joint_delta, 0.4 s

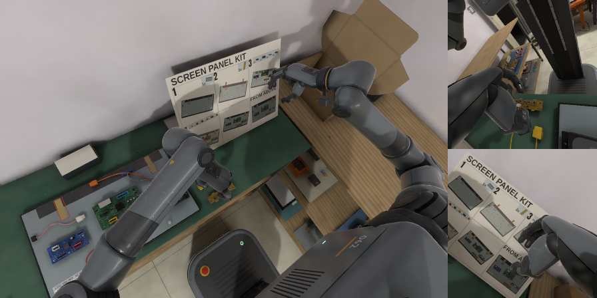R joints -1 63 7 136 53 -69 33, 521 -293 210, 18 12 -98, 97 14 19, 42, tips 16 18 124, 26 76 124, 6 76 125, -13 41 66. L joints 46 42 -50 115 102 -90 -68, 382 21 67, -5 -2 -100, 79 61 -5, 19, tips 17 -22 107, 26 -71 109, 6 -44 75, -13 -40 67. Torso joints 618. Base. Camera 280 196 733, 27 -38 -89, -54 -82 18

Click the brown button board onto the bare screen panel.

R500500500500500500500499i500499501m500500500r500500500 L554416449443505430406501t500500501i500500500m500500500r500500500
